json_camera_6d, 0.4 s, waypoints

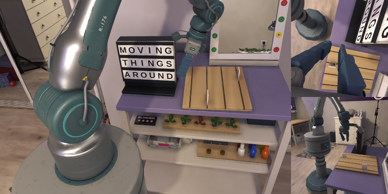R 144 -107 932, -24 73 64, 25 -59 77, 24. Camera 638, -11 -80 -58
{"arm": {"position": [0.144, -0.107, 0.932], "rotation": [-0.938, -0.344, 0.043, 0.252, -0.591, 0.766], "gripper": 0.024}}

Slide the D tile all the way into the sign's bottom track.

{"arm": {"position": [0.137, -0.111, 0.911], "rotation": [-0.939, -0.343, 0.040, 0.248, -0.589, 0.770], "gripper": 0.089}}
